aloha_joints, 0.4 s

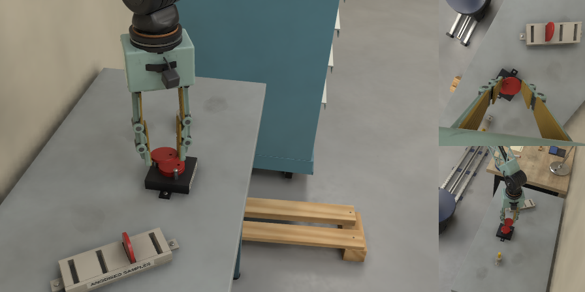R joints 28 57 74 1 49 37, 874 -441 105, 0 2 -100, 91 42 1, 56. Torso joints 255. Camera 646 270 700, 12 -78 -62, -99 -17 1
[0.486, 0.997, 1.288, 0.020, 0.863, 0.640, 0.32, 0.255]

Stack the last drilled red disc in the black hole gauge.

[0.511, 1.018, 1.285, 0.007, 0.839, 0.479, 0.29, 0.255]
